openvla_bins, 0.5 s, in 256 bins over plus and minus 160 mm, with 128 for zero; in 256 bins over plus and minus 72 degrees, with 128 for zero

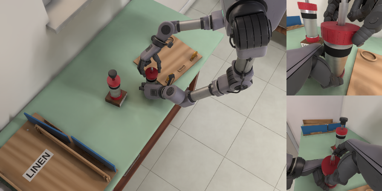R 38 -113 1546, 14 85 50, -96 23 -13, 59, tips 15 8 124, 24 82 126, 5 81 126, -12 43 56, -28 40 51. L 41 -53 1651, 0 -17 99, 100 0 0, 53, tips 16 -13 125, 23 -79 125, 5 -82 125, -12 -43 56, -28 -40 51. Base. Camera 1419, -1 -50 -86

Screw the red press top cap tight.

128 128 128 128 128 128 198 128 124 128 129 136 128 128 137 128 128 127 132 128 127 131 128 128 128 128 128 128 101 127 128 128 128 128 128 128 128 128 128 128 128 128 128 128 128 128 128
